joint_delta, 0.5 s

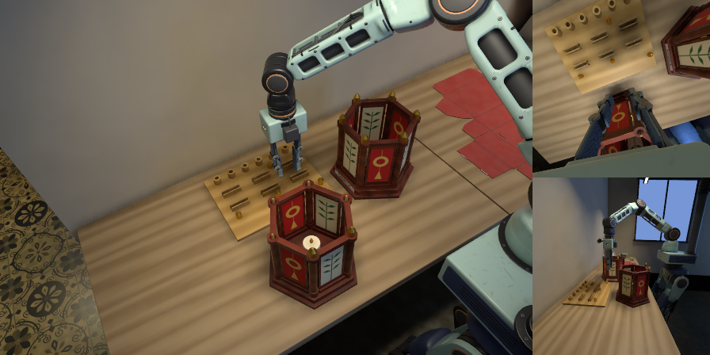R joints 3 53 46 86 -42 60 -119, 530 252 211, -1 -1 -100, -11 -99 1, 36. Torso joints 432. Base. Camera -110 579 984, 61 -25 -75, -48 -87 -10

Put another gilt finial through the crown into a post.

R454657451352443467408500
